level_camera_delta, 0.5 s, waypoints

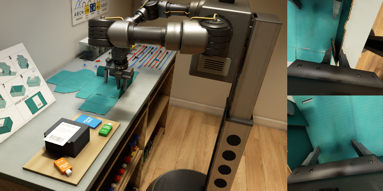R -105 647 1320, -6 98 -20, -95 0 30, 100. L -61 608 1194, 5 99 17, 96 0 -30, 22. Base. Camera 663, 4 47 88, 100 -8 0

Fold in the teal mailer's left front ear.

R501515500500500500500 L490473496500500500513 B500500500
